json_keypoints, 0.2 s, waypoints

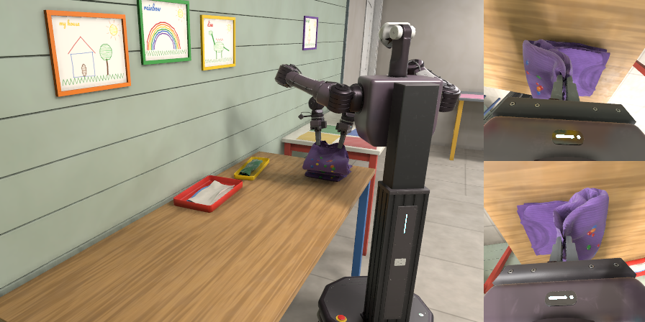R 389 101 944, -3 20 -98, -84 52 13, 6. L 451 199 945, -19 -7 -98, 84 -52 -13, 7. Base. Camera -1514 741 1486, 95 -7 -31, -7 -100 0
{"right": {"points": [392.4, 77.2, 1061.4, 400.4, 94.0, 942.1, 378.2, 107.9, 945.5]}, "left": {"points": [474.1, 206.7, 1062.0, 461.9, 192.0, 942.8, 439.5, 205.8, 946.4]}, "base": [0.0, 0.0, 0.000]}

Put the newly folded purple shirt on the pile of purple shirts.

{"right": {"points": [409.4, 65.0, 1050.5, 411.9, 85.7, 931.6, 390.7, 98.8, 936.1]}, "left": {"points": [490.1, 194.3, 1051.3, 473.9, 183.1, 932.2, 451.6, 197.1, 936.9]}}
